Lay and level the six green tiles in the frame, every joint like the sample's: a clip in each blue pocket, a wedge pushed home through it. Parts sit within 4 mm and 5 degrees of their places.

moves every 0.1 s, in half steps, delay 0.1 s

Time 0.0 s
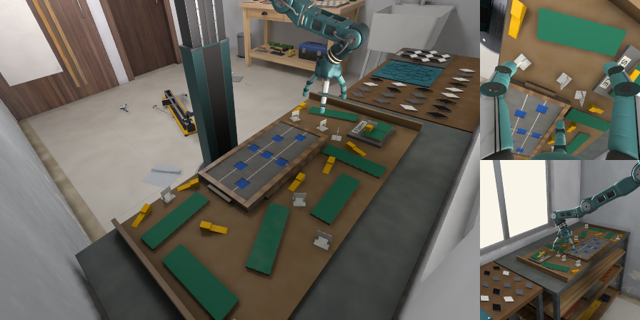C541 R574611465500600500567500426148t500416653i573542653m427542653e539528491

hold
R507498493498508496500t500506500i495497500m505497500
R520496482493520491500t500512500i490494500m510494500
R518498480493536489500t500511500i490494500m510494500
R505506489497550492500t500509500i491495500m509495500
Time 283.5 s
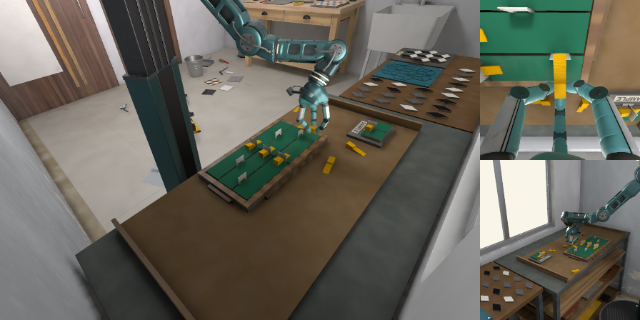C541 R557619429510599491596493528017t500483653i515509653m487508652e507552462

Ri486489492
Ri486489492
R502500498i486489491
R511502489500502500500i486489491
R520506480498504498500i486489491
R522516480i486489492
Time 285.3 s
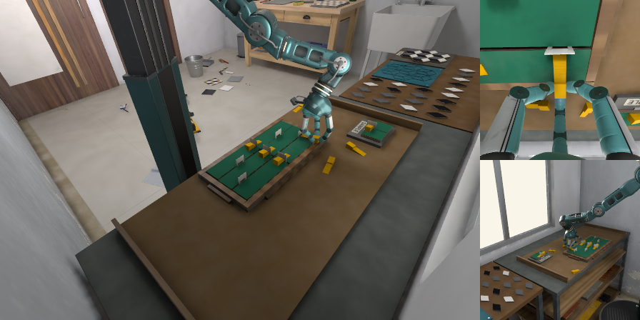C541 R560627426510599490596493526017t500483652i515509653m487508652e514544458

R491500509i487488492
R493500509t501512494i486488492
R491500509t501512494i486488492
R491502509t501512494i487488492m510494495
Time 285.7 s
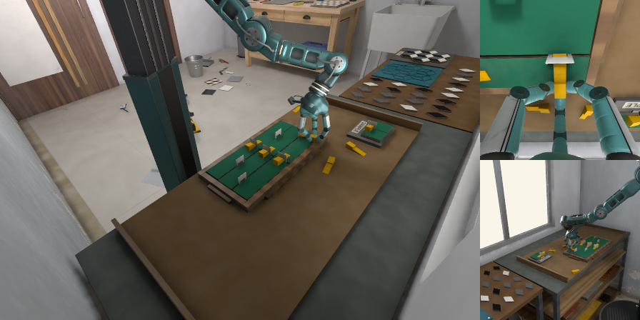C541 R559627428510599489596493526017t500483653i515509653m487508652e511548460

R491502509i486488492
R493502509i486488492
R493502507i486488492
R491504507i486488492
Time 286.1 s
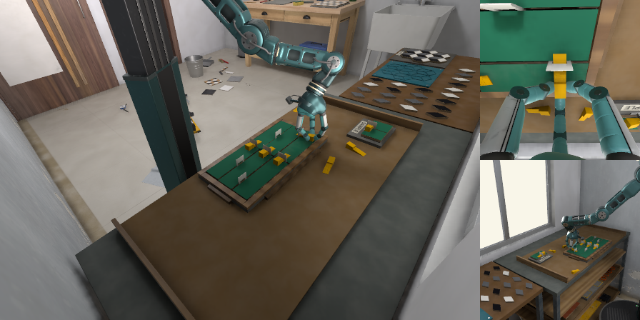C541 R557627429510599489596493526017t500483652i516509653m487508652e508551462

R489502509t501512495i487488492
R489502509t501512495i487488492
R489502509t501512495i487488492
R491502509t501512494i487488491
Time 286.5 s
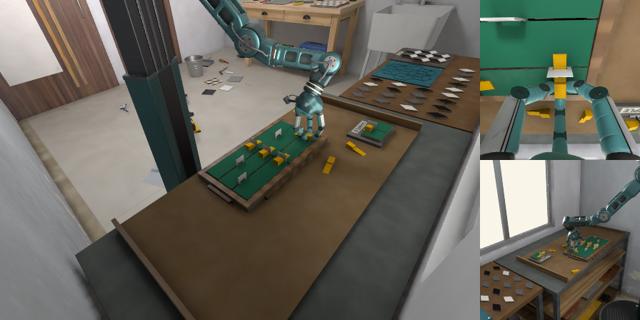C541 R555628431510599489596493526017t500483653i516509653m487508652e506553463

R491500509t501512494i487488491
R491500509i487488492m510495495
R491500509i487488492
R491500509i487488492
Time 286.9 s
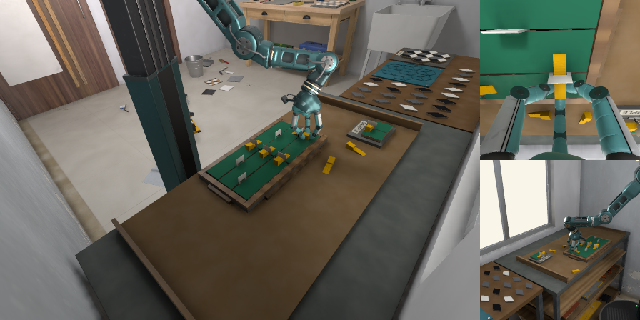C541 R553628433510599489596493526017t500483652i516509653m487508652e503555464

R491500509i487488492
Ri487488492
Rt501512494i487488492
Ri487488492
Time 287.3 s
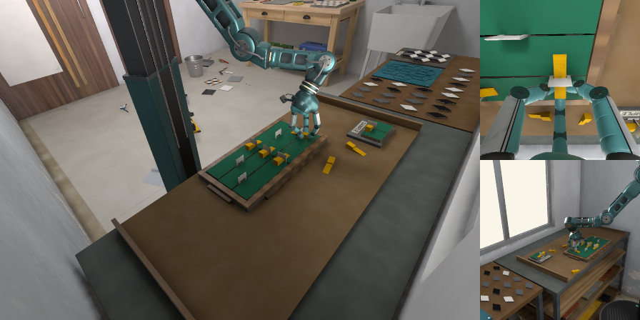C541 R552628433511599489596493526017t500483652i515509653m486508652e502557465

R496500504t501512494i487488492
Rt501512495i487488492
Rt501512495i487488492
Rt501512494i487488492
Rt501512494i487488492
Rt501512494i487488492
Rt501512495i487488492
Rt501512494i487488492
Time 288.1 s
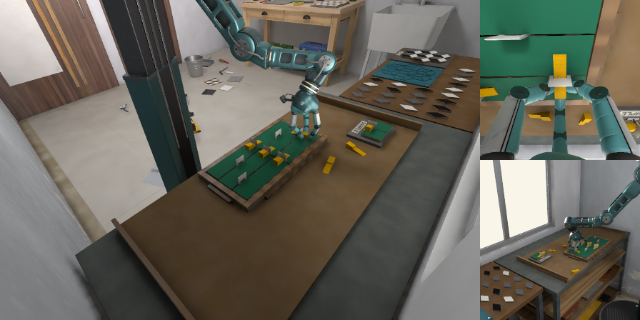C541 R552628433511599489596493526017t500483652i515509653m486508652e502557465

Rt501512494i487488492
Rt501512494i487488492m510495495
R498500502t501512494i487488492m510495495
R504500498t501512495i487488492m510495495
R506500495t501512495i487488492m510495495
Rt501512494i487488492m510495495
Rt501512494i487488492m509495495
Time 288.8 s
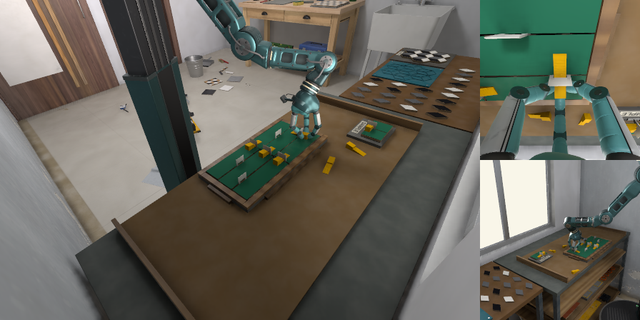C541 R553628433510599490596493526017t500483653i516509653m487508652e503556465

Rt501512494i487488492
Rt501512494i487488492m509496495
Rt501512494i487488492
Rt501512494i487488492
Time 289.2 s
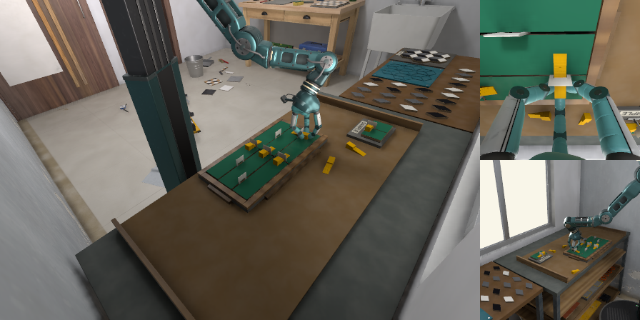C541 R553628433510599490596493526017t500483652i516509653m487508652e503556465

Rt501507497i493493496m505498498
Rt500501500i499499500m501500500
Rt500499500i501500500m499500500
Rt500499500i501501500m499501500
Rt500498499i501501499m498501499
Rt500498500i502501500m497501500
Rt500492500i506504500m492504501
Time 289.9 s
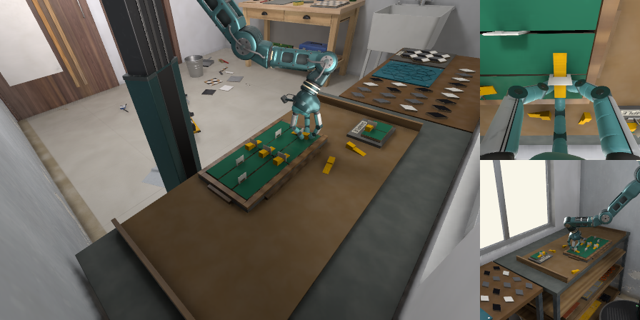C541 R553628433510599489596493526022t500480653i518510653m485509651e503555464

Rt500488500i510506500m488507501
Rt500488500i510506500m488507501
hold
hold
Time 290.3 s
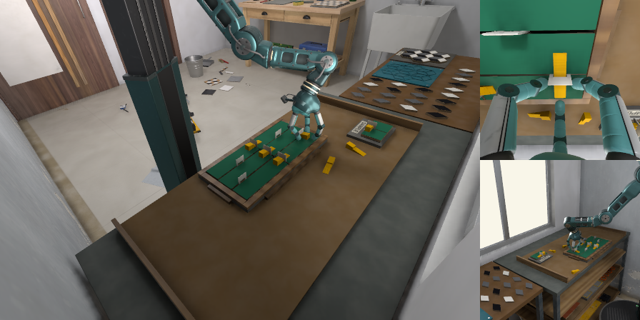C541 R553628433510599489596493526047t500467653i527516653m473515653e503555464

Ri502501500m498501500
Ri502501500
R500500500
R500496500
R500490500
R500484500
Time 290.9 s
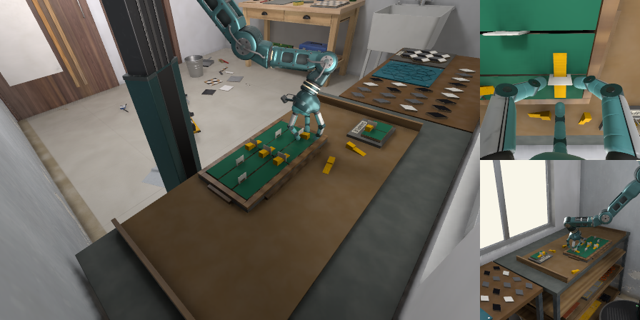C541 R553628433510599490596493526052t500466653i530517653m471517653e503555464

R500478500
R508474499500498500500
R528468495500492502500
R541470512500480504500
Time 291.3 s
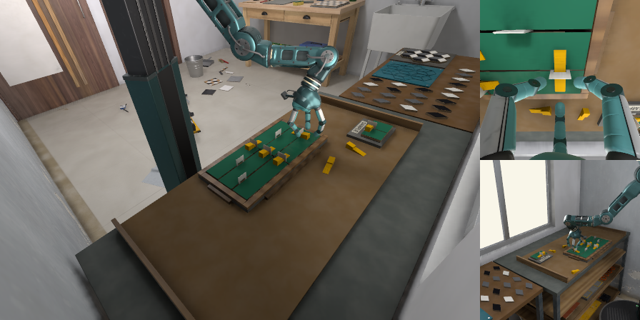C541 R554624433510599489596493527052t500466653i530517653m471517653e503556465

R545480548499462506500
R536490587499448508500
R524494610499438510500
R505498622499436510500
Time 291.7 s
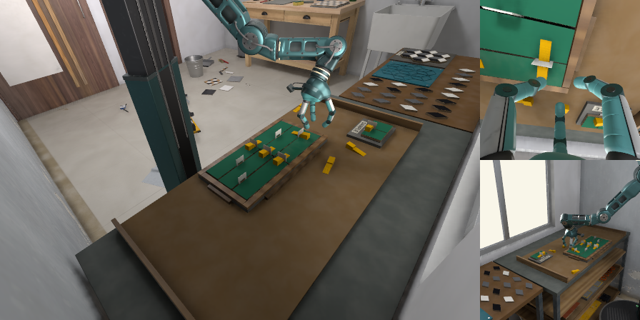C541 R562619441509599492587497549052t500466653i530517653m471517653e508553469

R490500625501434508500
R483502622501434508500
R491500617503434508500
R505500614503434508500
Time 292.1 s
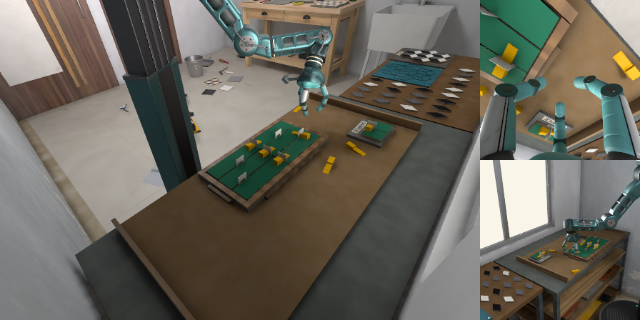C541 R561619467505600494556502583052t500466653i530517653m471517653e502558482

R514500613503434508500
R518502609505436506500
R517502601504440504500
R514506583504450504500
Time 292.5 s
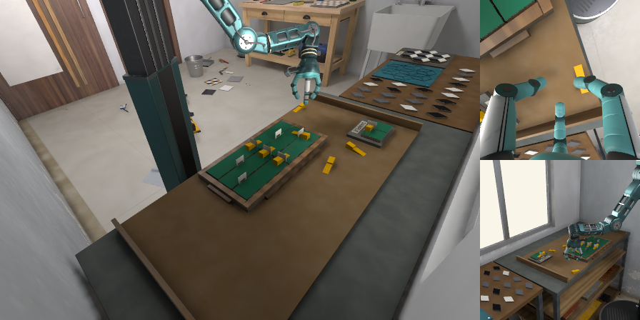C541 R563619490502600498512502599052t500466653i530517653m471517653e500559493

R509514557504466504500
R507516531502480502500
R503512514
hold
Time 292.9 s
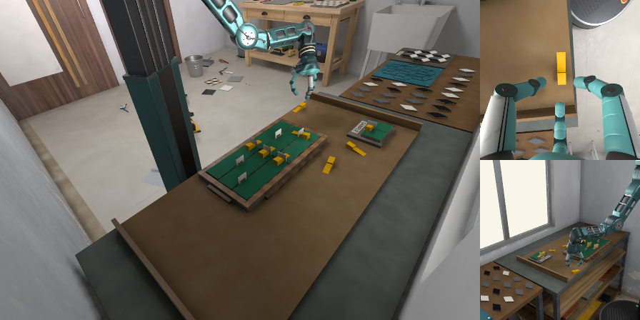C541 R565621503499600499485500599052t500466653i530517653m471517653e501557498

hold
hold
hold
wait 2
R498516500t500506500i495497500m505497500
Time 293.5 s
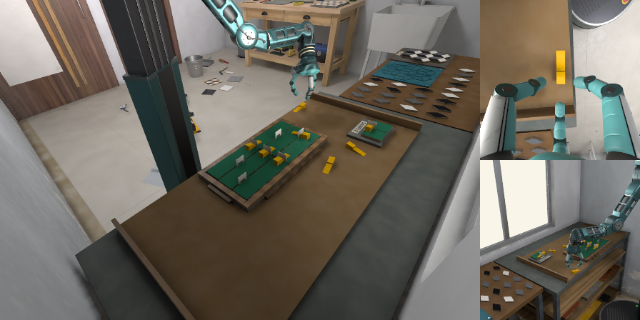C541 R565622504500600500484500599052t500466653i530517653m471517653e501557498

R498534502502498500500
R498544504t500506500i495497500m505497500
R500544502t500506500i495497500m505497500
R500542500t500506500i495497500m505497500
